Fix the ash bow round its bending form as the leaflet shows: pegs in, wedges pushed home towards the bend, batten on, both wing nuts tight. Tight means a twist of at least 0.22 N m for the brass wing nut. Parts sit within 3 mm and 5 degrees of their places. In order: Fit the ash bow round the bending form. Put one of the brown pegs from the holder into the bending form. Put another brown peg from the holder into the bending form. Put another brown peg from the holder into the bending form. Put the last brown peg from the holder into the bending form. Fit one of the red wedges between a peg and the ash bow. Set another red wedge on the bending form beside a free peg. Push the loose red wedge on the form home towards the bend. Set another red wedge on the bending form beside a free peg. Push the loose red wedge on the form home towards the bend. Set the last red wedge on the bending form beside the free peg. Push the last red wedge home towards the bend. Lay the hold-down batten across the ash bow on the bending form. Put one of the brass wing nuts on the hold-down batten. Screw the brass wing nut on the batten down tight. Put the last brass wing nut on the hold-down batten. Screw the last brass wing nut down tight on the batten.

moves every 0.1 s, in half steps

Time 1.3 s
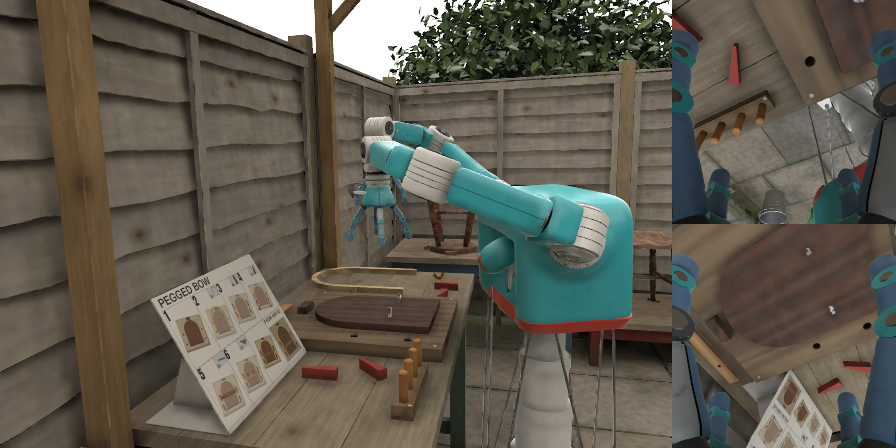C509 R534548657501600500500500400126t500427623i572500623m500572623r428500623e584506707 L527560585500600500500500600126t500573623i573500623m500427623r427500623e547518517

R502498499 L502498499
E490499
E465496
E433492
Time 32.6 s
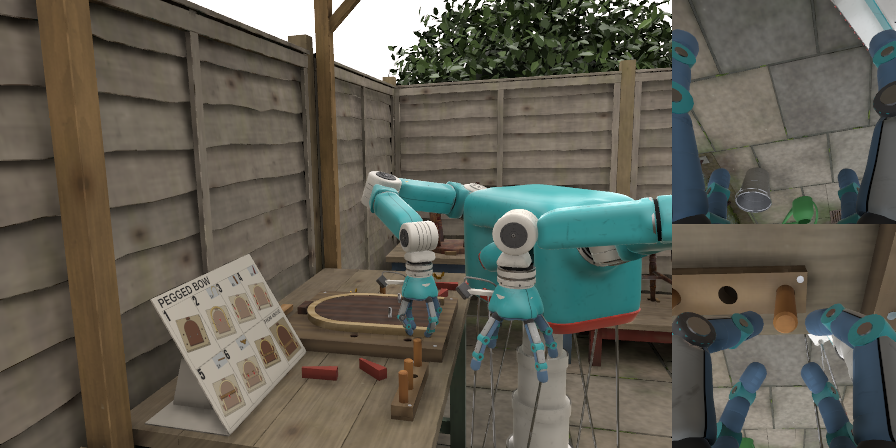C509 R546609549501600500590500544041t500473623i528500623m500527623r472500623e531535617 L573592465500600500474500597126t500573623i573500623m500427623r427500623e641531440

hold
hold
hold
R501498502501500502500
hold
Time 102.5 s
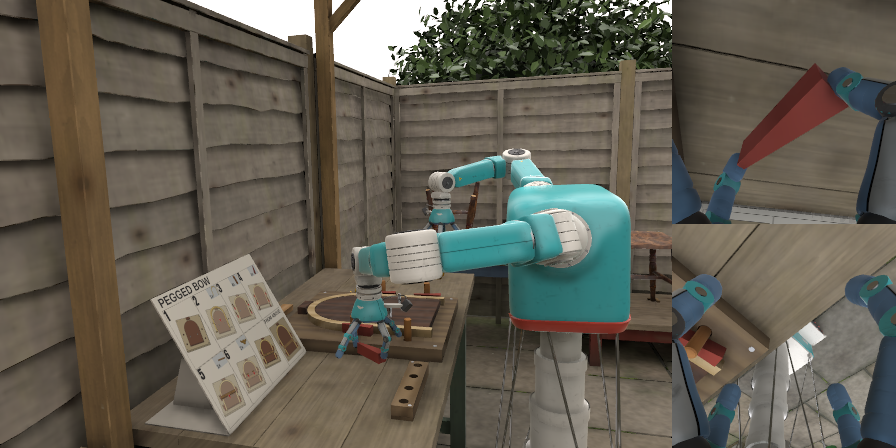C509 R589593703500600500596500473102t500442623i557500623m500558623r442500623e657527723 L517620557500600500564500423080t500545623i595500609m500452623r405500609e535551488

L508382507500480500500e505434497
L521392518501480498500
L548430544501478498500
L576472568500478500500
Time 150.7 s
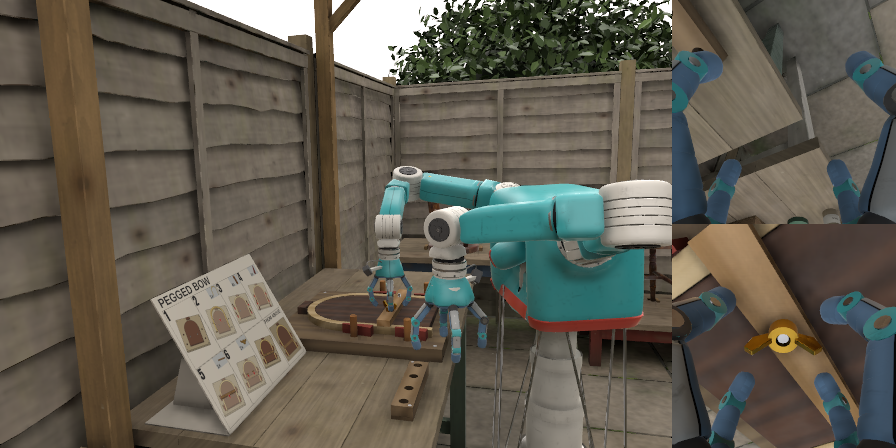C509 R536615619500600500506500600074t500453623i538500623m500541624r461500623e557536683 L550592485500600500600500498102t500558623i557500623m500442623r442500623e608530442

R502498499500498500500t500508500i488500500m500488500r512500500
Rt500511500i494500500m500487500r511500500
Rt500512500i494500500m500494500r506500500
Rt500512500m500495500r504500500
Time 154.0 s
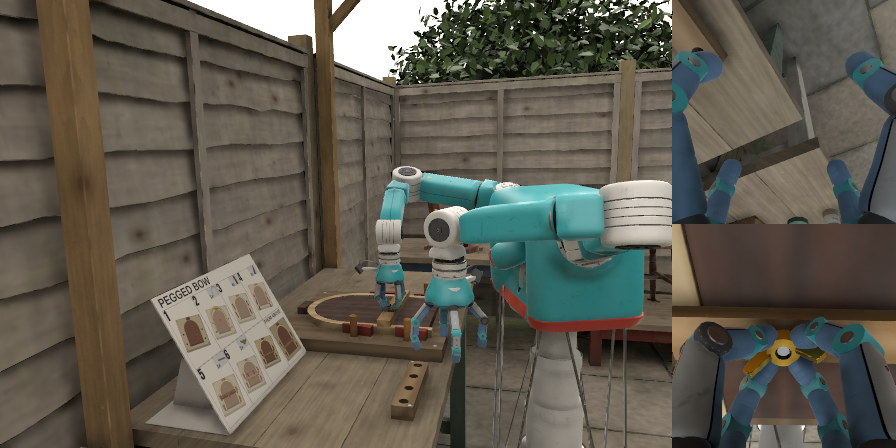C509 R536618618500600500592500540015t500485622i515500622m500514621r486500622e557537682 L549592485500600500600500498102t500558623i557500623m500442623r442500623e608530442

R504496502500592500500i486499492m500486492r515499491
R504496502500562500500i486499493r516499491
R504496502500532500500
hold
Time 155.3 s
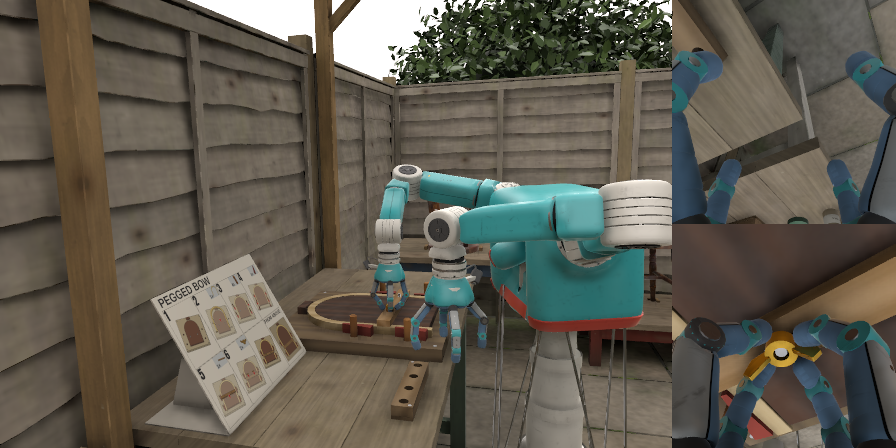C509 R536617619500600500600500494029t500478622i520500622m500520622r480500622e557535682 L549592485500600500600500498102t500558623i557500623m500442623r442500623e608530442

R505446504t500493500i514500501r486500501
R515442526500502500500t500496501m500505501
R526454556i502500501m500503501r498500501
R535476584500504500500i498500501r502500501
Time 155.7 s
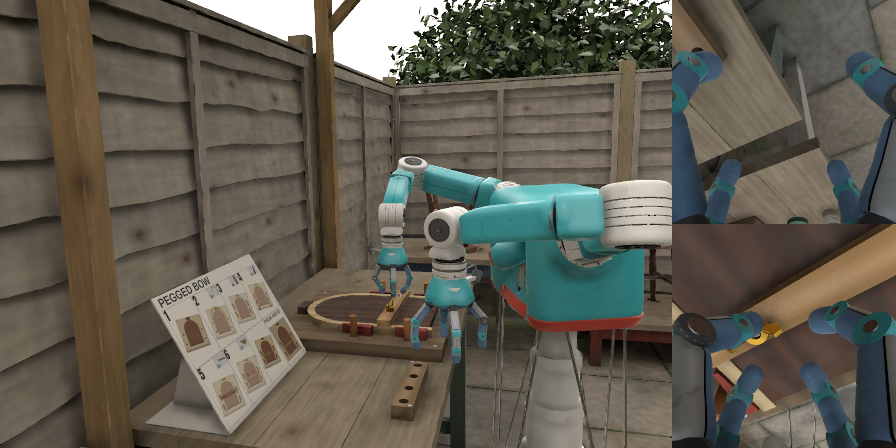C509 R539607627500600500600500493041t500473623i530500623m500527623r470500623e561529689 L549592485500600500600500498102t500558623i557500623m500442623r442500623e608530442

R542492598r503500500e560484586
R546502605i498500500e570490587
R546504605500502500500
R545508608502504499500
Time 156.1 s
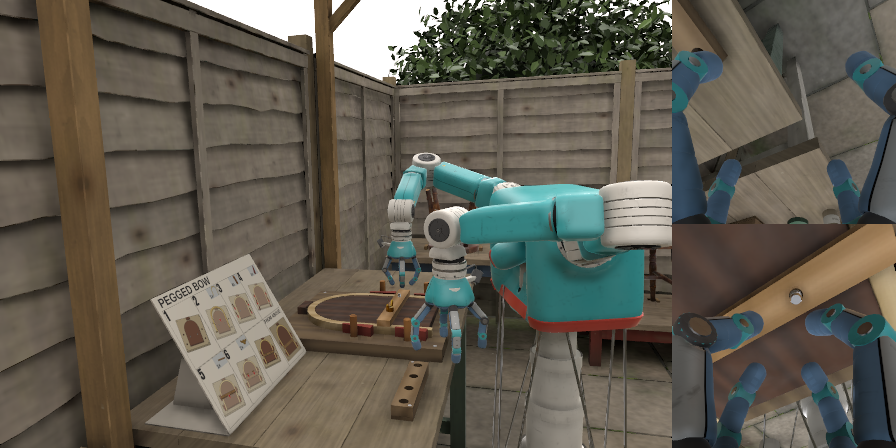C509 R549608649500600500600500491041t500473623i528500623m500527623r472500623e576527707 L550592485500600500600500498102t500558623i557500623m500442623r442500623e608530442

R544508606
R546506605500502500500
R546506605500502500500
R546508605500504500500
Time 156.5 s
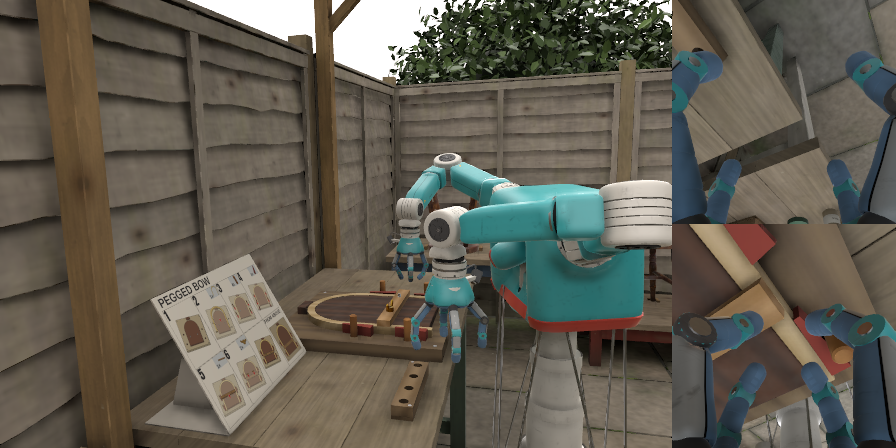C509 R558610672500600500599500489041t500473623i528500623m500527623r472500623e598529723 L550592485500600500600500498102t500558623i557500623m500442623r442500623e608530442

R545506604
R543506605502502499500
R544506606502504499500
R544506606
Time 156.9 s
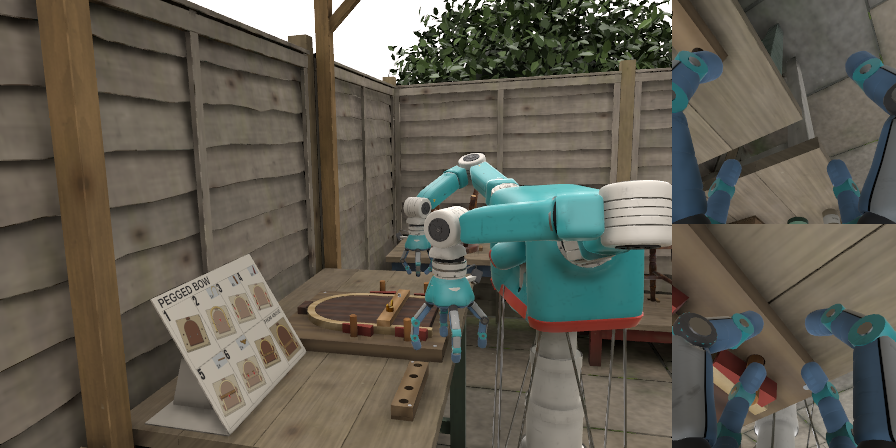C509 R568612694500600500599500486041t500473623i528500623m500527623r472500623e622530729 L550592485500600500600500498102t500558623i557500623m500442623r442500623e608530442

R546506605500502500500
R546506605500502500500e586504496
R546506605
R543506605500502500500
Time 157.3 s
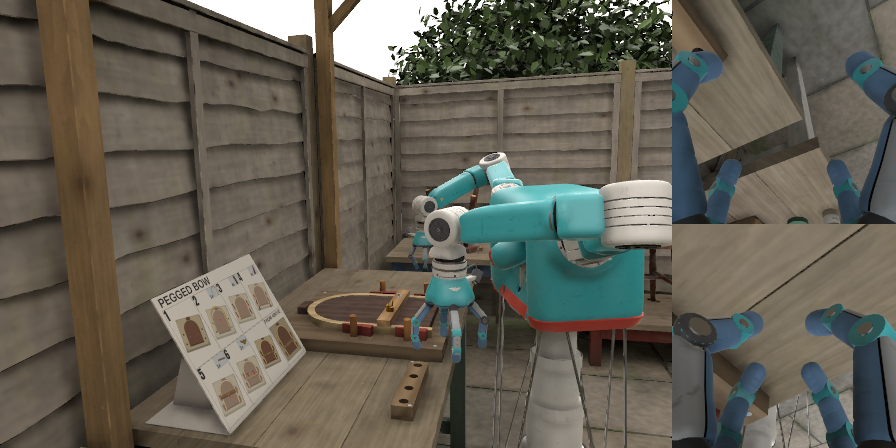C509 R578613717500600499599500485041t500473623i528500623m500527623r472500623e641530728 L550592485500600500600500498102t500558623i557500623m500442623r442500623e608530442

R544508606502504499500
R543508605
R545506604501502502500e534504491
R545506604501502502500e526508494
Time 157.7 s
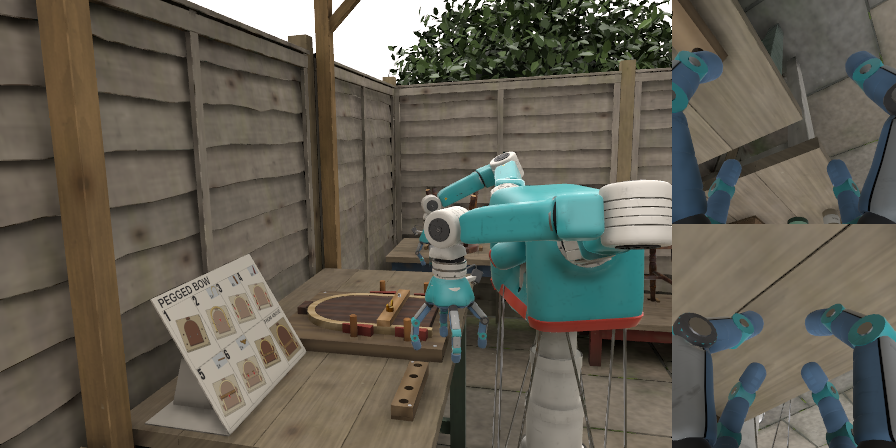C509 R587615739500600500598500483041t500473623i528500623m500527623r472500623e650530726 L550592485500600500600500498102t500558623i557500623m500442623r442500623e608530442

R545508604500502500500e512506497
R543516605500502500500e497504502
R540524599502504499500e485506506
R534538582e469504511
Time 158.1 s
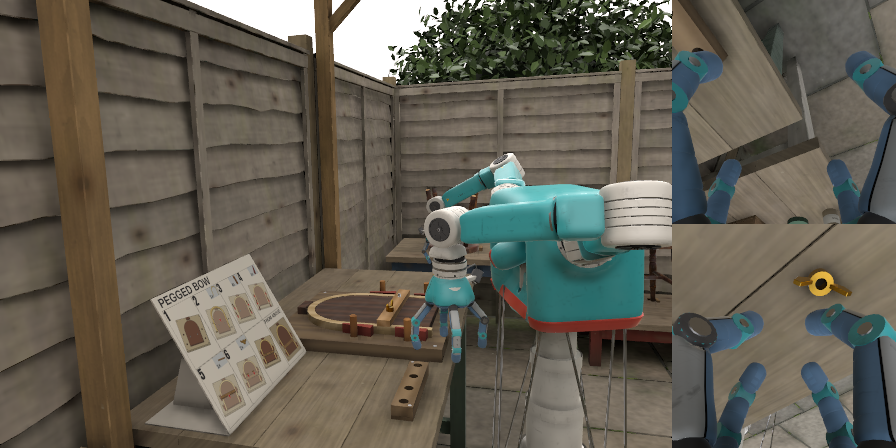C509 R596620761500600500598500480041t500473623i528500623m500527623r472500623e650532727 L550592485500600500600500498102t500558623i557500623m500442623r442500623e608530442

R525548562e458500511
R514534536e465496507
hold
R502498499501500502500
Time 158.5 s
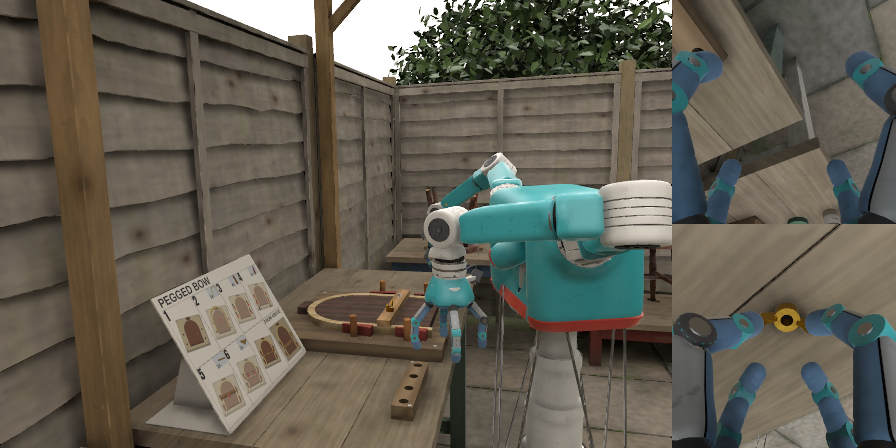C509 R599626767501600500598500480041t500473623i528500623m500527623r472500623e644531728 L550592485500600500600500498102t500558623i557500623m500442623r442500623e608530442

hold
hold
hold
hold
R500512504500522500500
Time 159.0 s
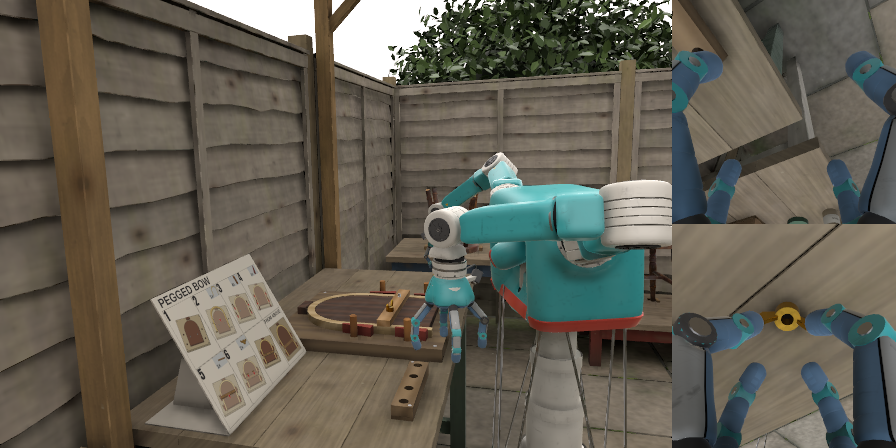C509 R599626767500600500598500480041t500473623i528500623m500527623r472500623e644531728 L550592485500600500600500498102t500558623i557500623m500442623r442500623e608530442

R501528506500542500500e466498506
R500532504500532500500e462498506
R500528500500512500500
R500524500
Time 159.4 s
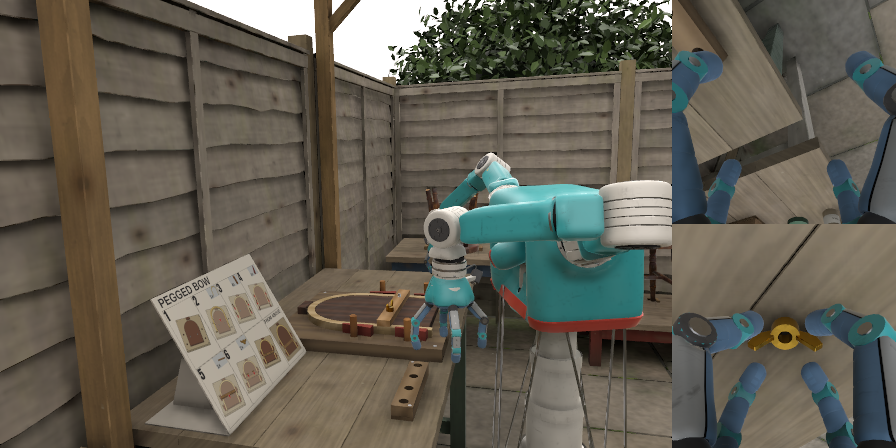C509 R599632768500600500592500461041t500473623i528500623m500527623r472500623e638531729 L550592485500600500600500498102t500558623i557500623m500442623r442500623e608530442

R503524501
R502518499
R500510500
hold
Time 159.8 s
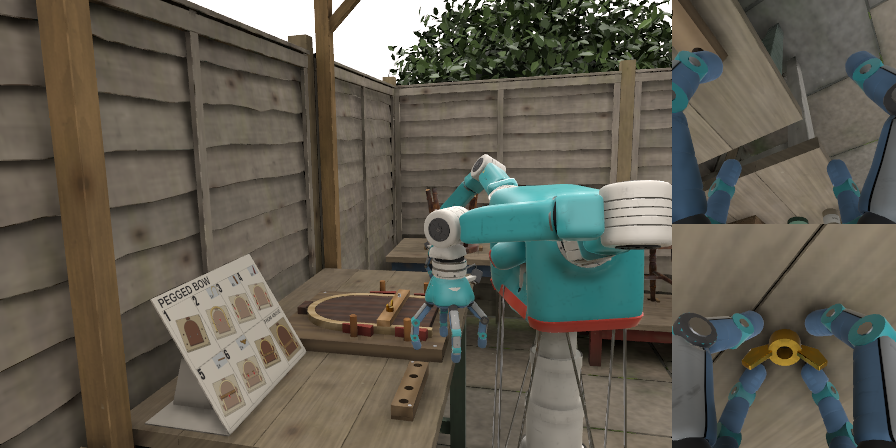C509 R599636768500600500592500461041t500473623i528500623m500527623r472500623e635532730 L550592485500600500600500498102t500558623i557500623m500442623r442500623e608530442

hold
hold
Rt500509500i492500500m500492500r508500500
Rt500512500i488500500m500489500r512500500
Rt500513500i488500500m500488500r512500500
